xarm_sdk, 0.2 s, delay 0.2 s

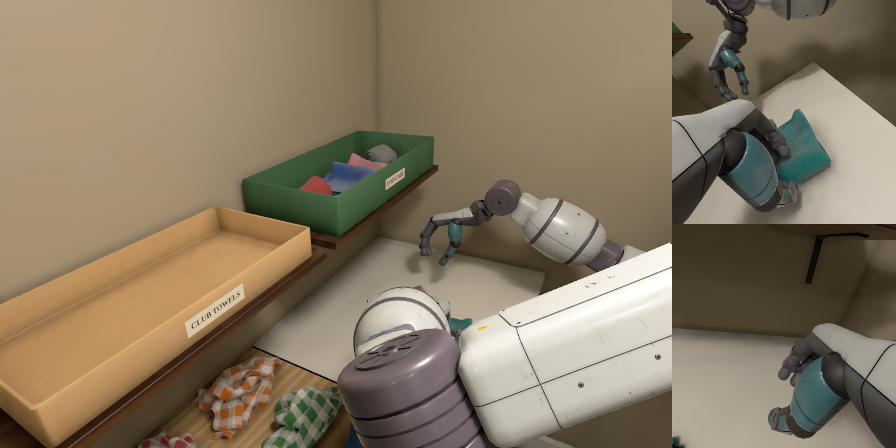R 674 -262 905, 17 34 -92, 96 -26 8, 44, tips 21 26 153, 30 90 155, 5 91 155. L 541 -2 826, 5 -21 -98, -21 95 -21, 37, tips 22 -30 153, 30 -88 154, 6 -87 154. Base. Camera 200 774 1518, 57 -71 -41, -79 -61 -5
right.set_servo_cartesian([674.2, -262.2, 905.3, 174.8, -22.0, 77.0])
right.set_gripper_position(316)
right.move_thumb(21.1, 25.7, 153.3)
right.move_index(30.0, 90.0, 154.6)
right.move_middle(5.3, 90.7, 154.6)
left.set_servo_cartesian([541.4, -1.6, 825.9, -167.7, 0.0, -167.3])
left.set_gripper_position(266)
left.move_thumb(21.7, -29.8, 153.2)
left.move_index(29.9, -87.8, 154.3)
left.move_middle(6.0, -87.0, 154.4)
base.move(0.0, 0.0, 0.0)

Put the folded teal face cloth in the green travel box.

right.set_servo_cartesian([674.1, -262.2, 904.4, 174.9, -22.0, 76.9])
right.set_gripper_position(313)
right.move_thumb(21.3, 26.1, 153.3)
right.move_index(29.9, 89.2, 154.6)
right.move_middle(5.4, 90.7, 154.5)
left.set_servo_cartesian([541.1, -2.2, 823.9, -167.9, -0.1, -167.4])
left.set_gripper_position(276)
left.move_thumb(21.8, -28.3, 152.9)
left.move_index(29.9, -88.1, 154.3)
left.move_middle(6.0, -88.2, 154.4)
base.move(0.1, 0.0, 0.0)
